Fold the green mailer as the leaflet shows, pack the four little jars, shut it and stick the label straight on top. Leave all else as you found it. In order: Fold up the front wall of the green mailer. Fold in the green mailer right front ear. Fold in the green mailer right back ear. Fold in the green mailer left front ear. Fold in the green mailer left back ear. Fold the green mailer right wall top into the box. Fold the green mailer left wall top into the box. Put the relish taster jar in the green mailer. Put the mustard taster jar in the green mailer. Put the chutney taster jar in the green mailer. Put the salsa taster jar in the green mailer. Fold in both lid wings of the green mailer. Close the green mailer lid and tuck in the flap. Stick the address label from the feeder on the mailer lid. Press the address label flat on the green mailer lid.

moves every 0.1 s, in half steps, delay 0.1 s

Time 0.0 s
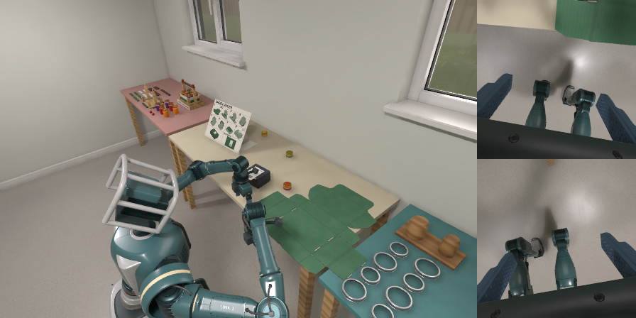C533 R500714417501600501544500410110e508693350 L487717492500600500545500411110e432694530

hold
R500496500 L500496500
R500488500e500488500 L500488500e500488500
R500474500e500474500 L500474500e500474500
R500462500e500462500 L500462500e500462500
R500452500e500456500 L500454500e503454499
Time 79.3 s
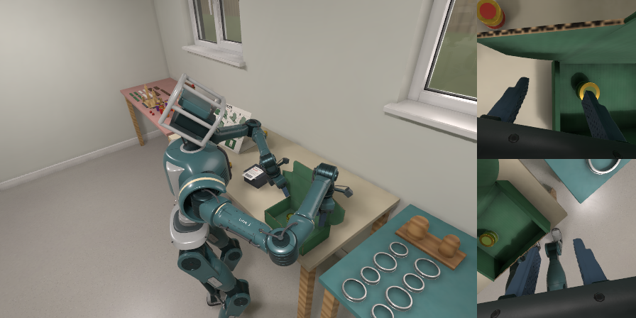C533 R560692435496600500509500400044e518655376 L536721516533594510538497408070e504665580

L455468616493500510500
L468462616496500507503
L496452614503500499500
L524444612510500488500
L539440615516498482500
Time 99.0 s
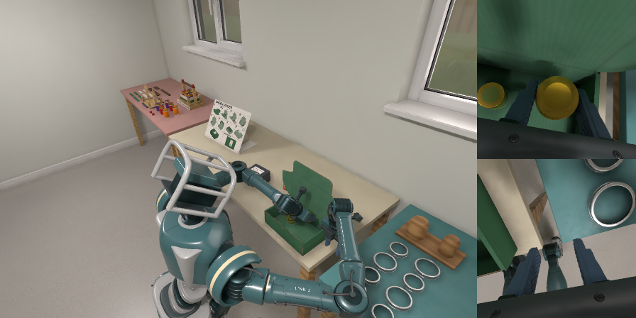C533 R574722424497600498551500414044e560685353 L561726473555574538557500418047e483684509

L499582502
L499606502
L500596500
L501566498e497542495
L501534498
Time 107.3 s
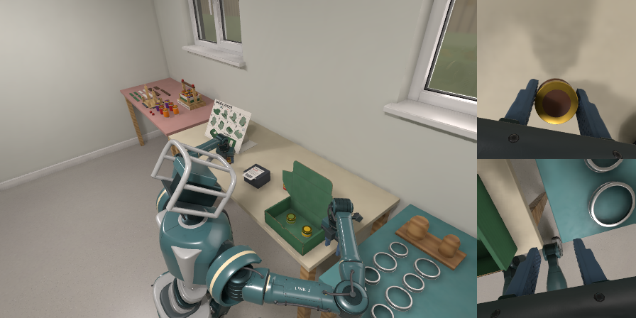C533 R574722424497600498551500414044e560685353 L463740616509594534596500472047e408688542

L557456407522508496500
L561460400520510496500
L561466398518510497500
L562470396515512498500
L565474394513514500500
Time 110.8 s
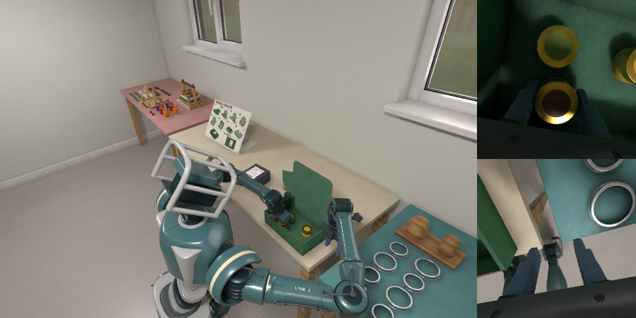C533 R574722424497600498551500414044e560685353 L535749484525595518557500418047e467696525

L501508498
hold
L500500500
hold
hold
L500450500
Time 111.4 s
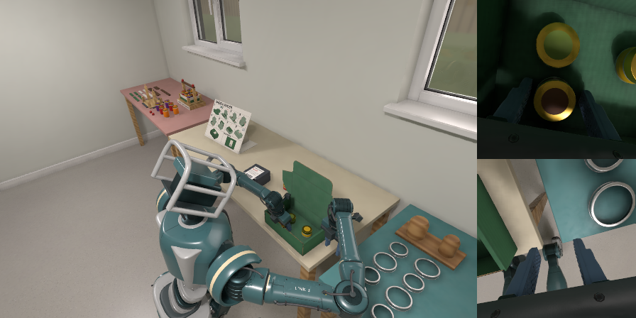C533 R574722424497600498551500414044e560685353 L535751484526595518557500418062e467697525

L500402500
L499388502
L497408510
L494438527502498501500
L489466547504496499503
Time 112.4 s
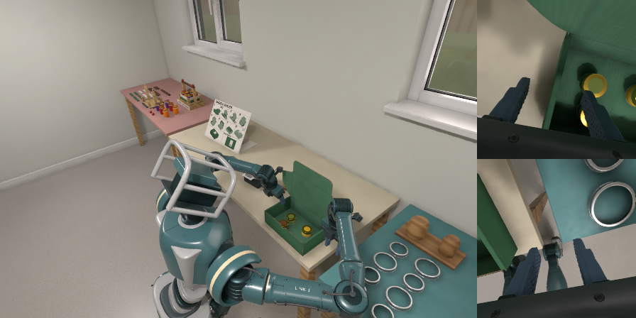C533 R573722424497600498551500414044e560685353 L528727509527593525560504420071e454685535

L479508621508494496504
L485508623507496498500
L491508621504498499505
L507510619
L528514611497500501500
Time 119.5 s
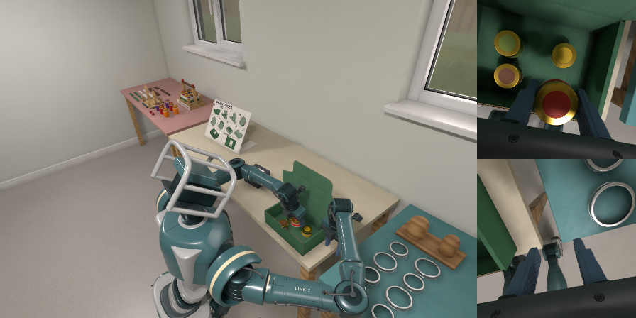C533 R574722424497600498551500414044e560685353 L547726466525595517557500418047e482681510

L500540500
L500582500
L499604502
L500596500
L500566500
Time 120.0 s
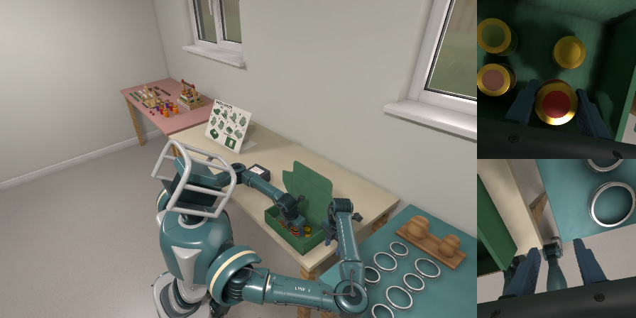C533 R574722424497600498551500414044e560685353 L547743466525595517557500418047e482688511

L500534500
L500516500
L500514500502500501515
hold
hold
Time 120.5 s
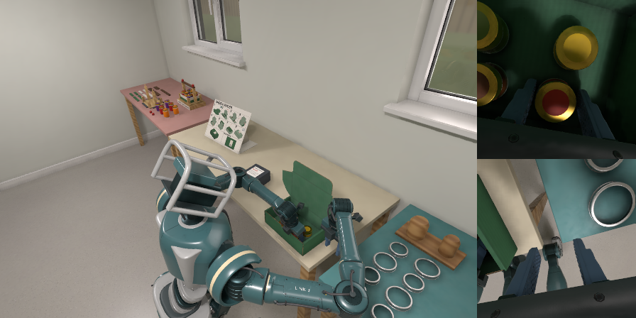C533 R574722424497600498551500414044e560685353 L547751466525595518557500418056e482694510

hold
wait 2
L500450500
L500402500
L499382504
L498400506500500500497
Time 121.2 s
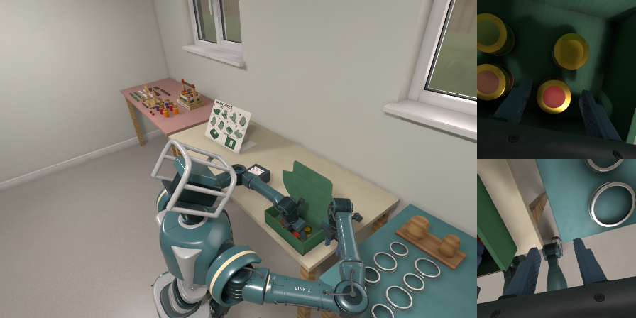C533 R574722424497600498551500414044e560685353 L547741466525595518557500418062e482688511

L499434510500500500497
L498470518500500500487
L495494555e475506532
L493500596500500500486
L491502621
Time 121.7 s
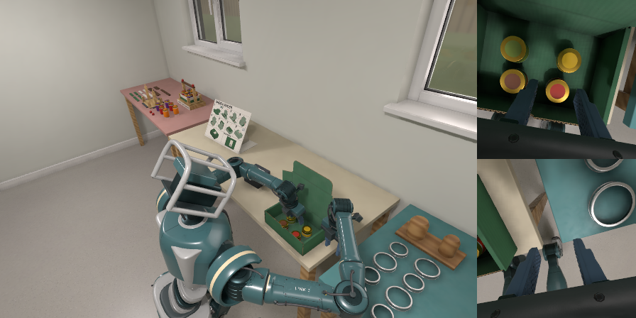C533 R574722424497600498551500414044e560685353 L546726472526595518557500418048e480681514

L491502623
L489502622
L489500616
L493500575
hold
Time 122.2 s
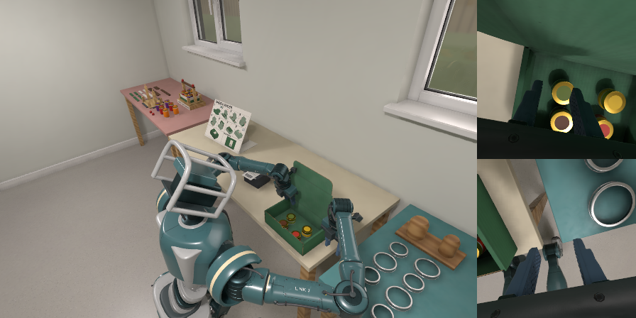C533 R574722424497600498551500414044e560685353 L543726503526595517557500418036e464683528

hold
L501498498
hold
hold
R500496500 L500496500
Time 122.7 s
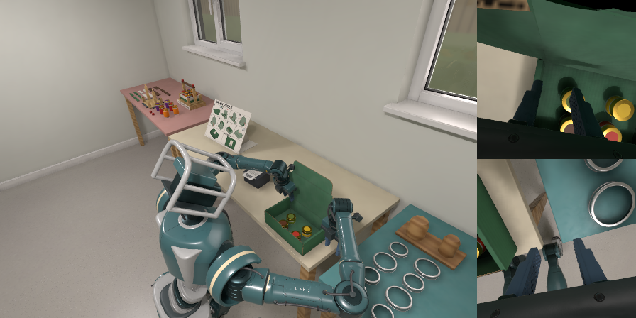C533 R574722424497600498551500414044e560685353 L543726506526595518557500418036e463683530

R500486500e500486500 L500486500e500488500
R500472500e500470500 L500472500e500474500
R500458500e500460500 L500458500e503462499
R500450500e499456502 L500452500e503456499
R500450500e499456502 L500452500e503454499
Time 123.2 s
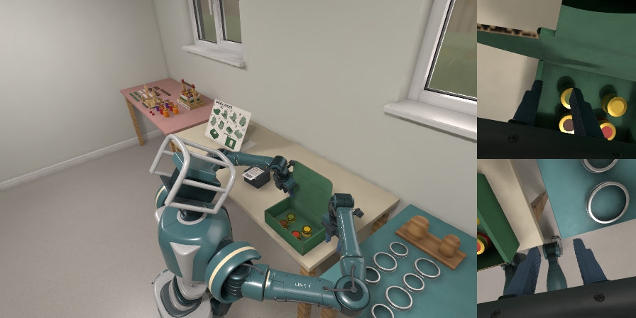C533 R574715424497600498551500414044e560680353 L543719506526595518557500418036e463678529

R500458500e500460500 L500458500e500458500
R500462500e500462500 L500462500e500462500
R500464500e500462500 L500464500e500462500
R500462500e500462500 L500462500e500462500
R500464500e500464500 L500464500e500464500
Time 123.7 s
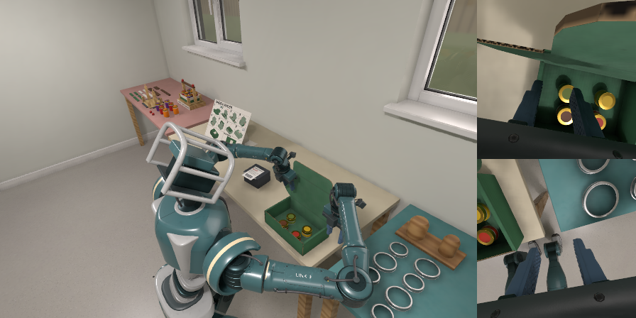C533 R573704424497600498551500414044e560669353 L543708506526595518557500418036e463667529

R500464500e500464500 L500464500e500464500
R500466500e500464500 L500466500e500466500
R500468500e500466500 L500468500e500466500
R500468500e500468500 L500468500e500468500
R500470500e500468500 L500468500e500468500
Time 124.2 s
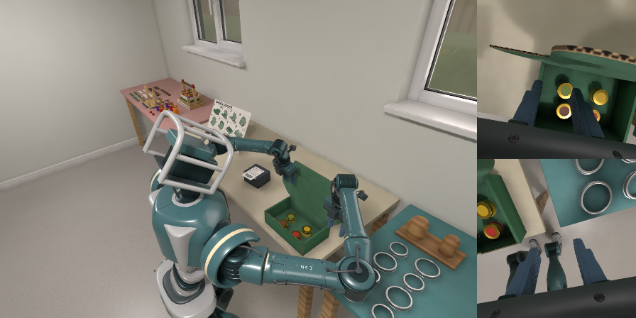C533 R573695424497600498551500414044e560660353 L543699506526595518557500418036e463658529

R500476500e500470500 L500476500e502472501
Re503478499 Le500482500
hold
hold
hold
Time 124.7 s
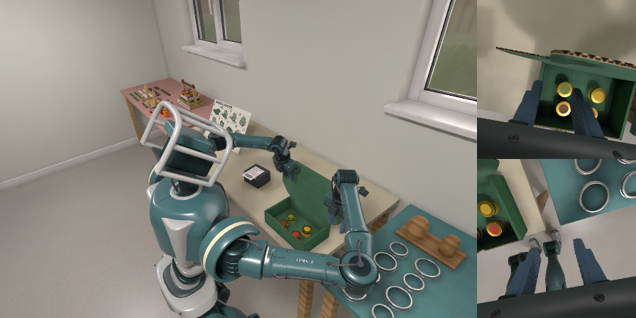C533 R573692424497600498551500414044e560654353 L543696506526595518557500418036e463652529

hold
R519494546513518500497 L485494514498474499500
R538492592525538500495 L471492531494450498500
R546494609526550504500 L469492539493438496500
R545496596523556507500 L474492536491438495500
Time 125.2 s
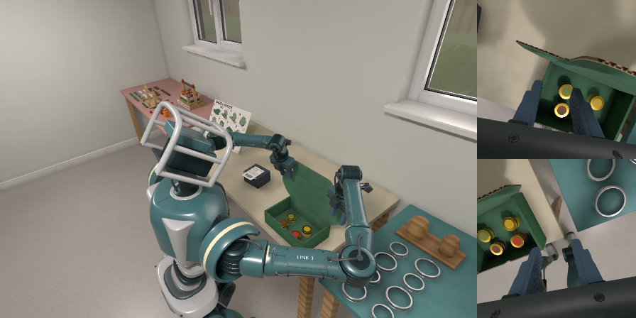C533 R578690435497600509536510407039e561654358 L539694510522595521574497433036e461652531

R542496574515560511500 L481488534489438495500
R533498554508562513497 L485488533487438496500
R525502541503560516500 L490488532485438495500
R518504531501560517500 L492488531483440495500
R514504521497560518500 L497488529482440492500
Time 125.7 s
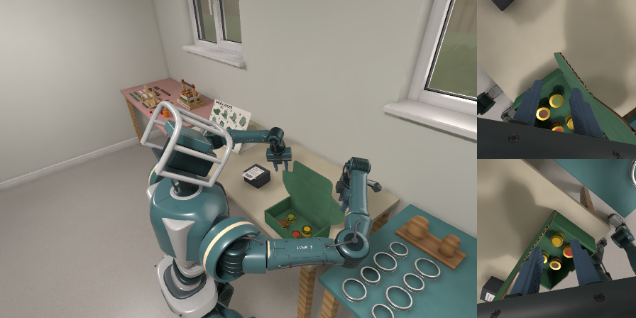C533 R587690451493598521482519404036e563655372 L535691519515597520598488484036e458652532

R510504516495560517500 L502488528480442492500
R508506515491560514500 L508490528477442493500
R505508512491560514500 L511492526475444494500
R505508510489560513500 L517498520470448495500
R504508508489556513500 L521504515466456496500
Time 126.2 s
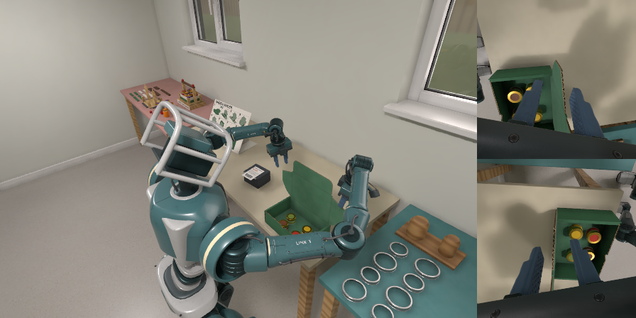C533 R589692455490598520432507427036e562655378 L536689526514599507591485538036e457652533

R502504507493536508500 L521516507464470501500
R499502502 L517524499465486506500
L512518495478496504500
L505506497
L501500498500500500500
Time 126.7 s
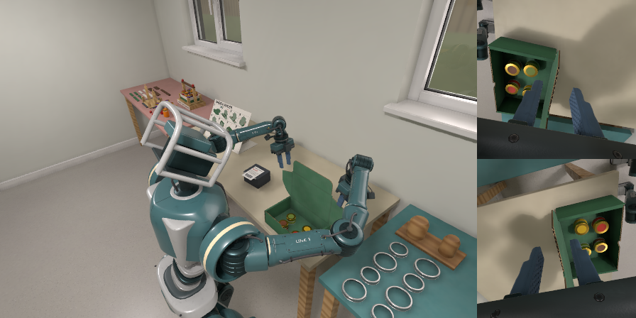C533 R589693456489598518418501443036e562655381 L541692527513598483582499557036e461656531

hold
L500500500
R500504500500500500494 L500504500500500500494
R499522504497504501500 L503522499499496502500
R498544508497508503490 L504544495499494504486
R497558510 L506558494
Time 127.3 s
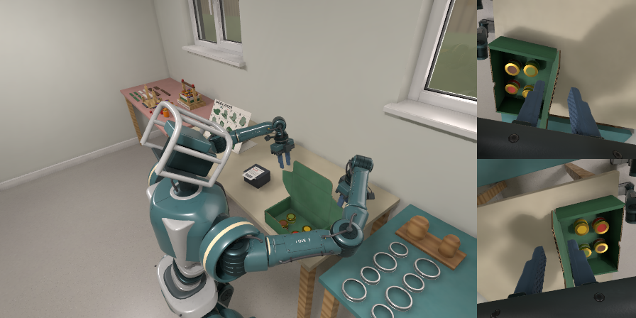C533 R589694456489598517417500444030e562656381 L541694527512598483582500558030e462657530

R496554505 L504554493
R495534503 L502534494
hold
hold
R502498501500500500478 L499498502500498500478
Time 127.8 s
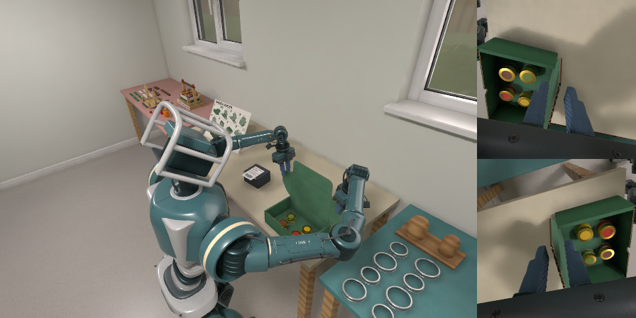C533 R588705458488598517416499446023e562660382 L542704526511598483581501559022e462662530

hold
R500500500 L500500500
hold
hold
hold
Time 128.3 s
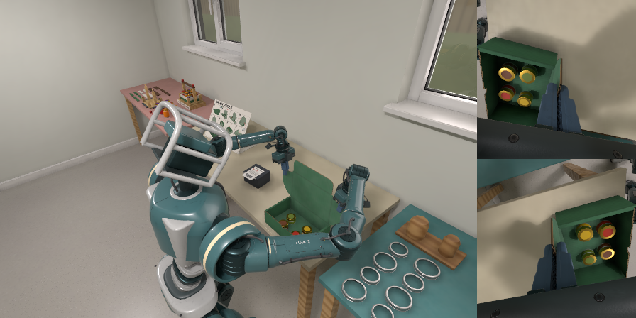C533 R589704458488598517416499446003e562660382 L541704526511598483580501560002e462662530

hold
hold
R489500495501522498500 L494500492501478498500
R478500489501546498500 L484500484501454498500
R472500489501556498500 L481500479501444498500
R471502491501556498500 L482500478501442498500
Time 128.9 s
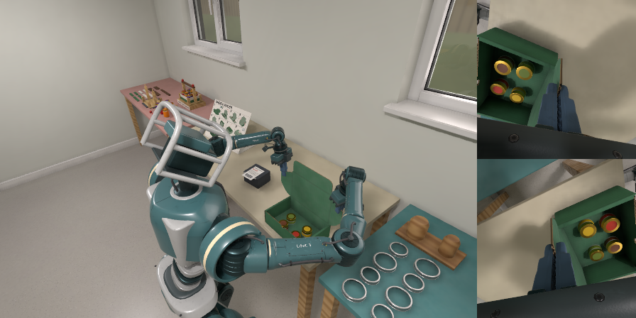C533 R586704456493598519406500465002e562661377 L539704524516598487566500575002e458662532

R470502495503556499500 L484500476501442498500
R471502497500556500500 L487500475501442498500
R473502500500556500500 L491500476498444499500
R474502502500556500500 L493500475498444499500
R472502504503556499500 L494500471499444496500
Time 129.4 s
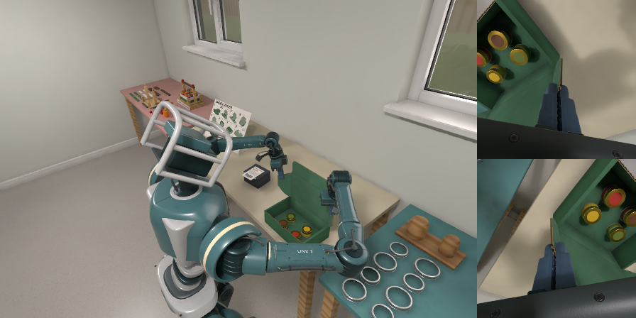C533 R579705455505597522401502515002e562662370 L536705518522597497521498598002e452664535

R469504505505556497500 L495502469502444492500
R467506504508554494500 L495504469503446490500
R467508506509554492500 L496506467502446486500
R467510506513552492500 L494508467503446484500
R465512506516550490500 L494510467504448480500
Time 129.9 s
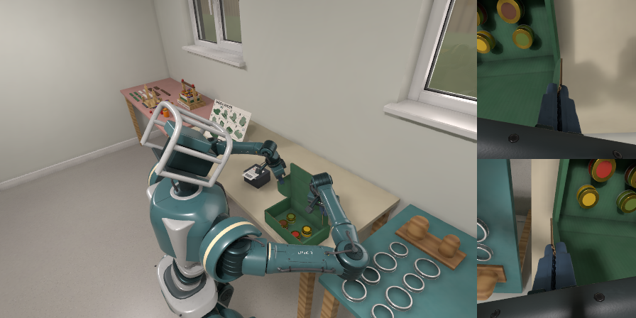C533 R572706456522595523422503562002e562663369 L534706511529595513470497595002e452666535

R463516503519546487500 L492512464505454477500
R462524501522542482500 L488518465507458471500
R461534492527528473500e495526488 L479530466516472463500
R461540486532514466500 L474536469522484457500
R467538485525504472500 L477534474520494464500
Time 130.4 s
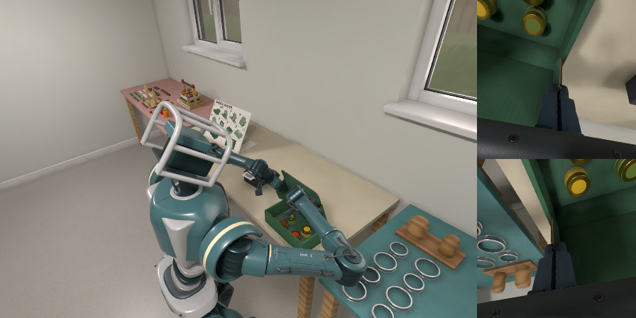C533 R563711455549581531449498586002e561668368 L530712503546582534438502578002e451672534

R478532491517500480500 L485526483516500476500
R483528495512498483500 L490522486514502481500
R480526496511498485500e505478510 L492522485514502481500e510486501
R483524493510498488500e516440524 L492518487513502485500e521454507
R490514497504496495500e513448519 L496510492e520460504
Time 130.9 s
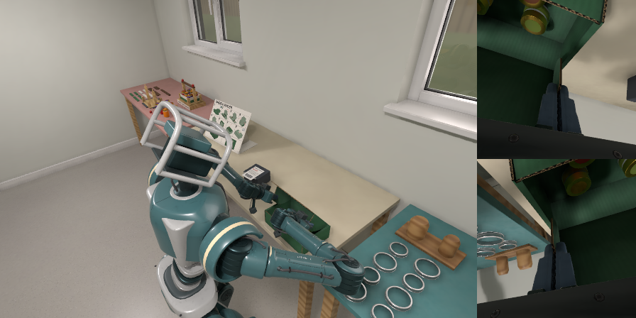C533 R559718452566563542450494587002e560673365 L526718499562563546436506577002e448678534

hold
hold
R496506501 L503498499503504503510
L501496498503508505518
L499494502505508506500
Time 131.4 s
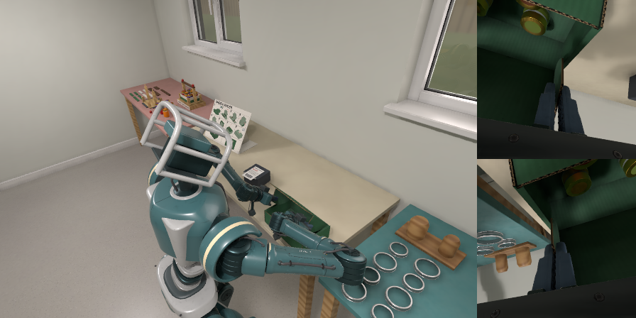C533 R558718452567560543449494586002e561667367 L525719499564562546438505578011e450673534

L494490500505506506509
L474472488505508506500
L453452481503510505504
L441452509486508506500
L441462540467504506500e376456543
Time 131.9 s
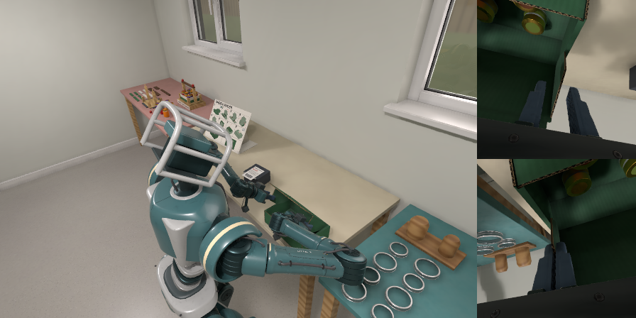C533 R558718452567560543449494586002e561667367 L519712496564564542444501583028e447669536

L452474554448502507500e344452537
L466480548435500507500
L480482538429498505500
L490482526429498505503
L498480512429500505500
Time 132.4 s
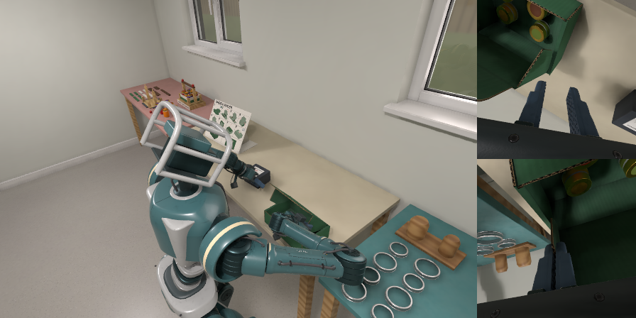C533 R558718452567561543449494586002e561667367 L509705507561579504444540572028e413659543

L506480502427500504500
L509482490427498504500
L513484485427498504500
L516482482429500505500
L516480482429500505500
